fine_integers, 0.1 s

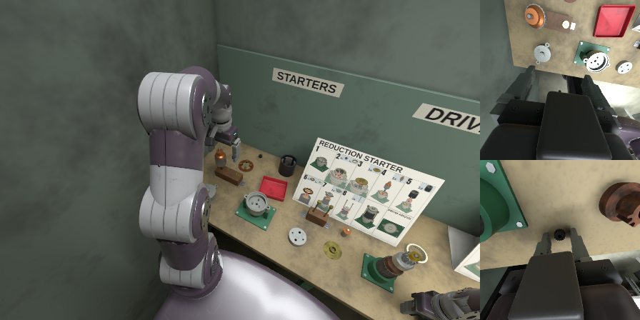R 308 -421 15, 0 0 -100, 0 -100 0, 40. L 405 324 280, 0 0 -100, 0 -100 0, 94. Base. Camera 10 37 795, 57 32 -75, 48 -88 0
30753,-42101,1493,31370,-69,70,4001,40505,32361,28032,31414,-1,-29,9400,0,0,0

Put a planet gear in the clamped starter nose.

30702,-42095,1506,31373,-206,54,1,40526,32363,28023,31409,-1,-18,9400,-3,9,0
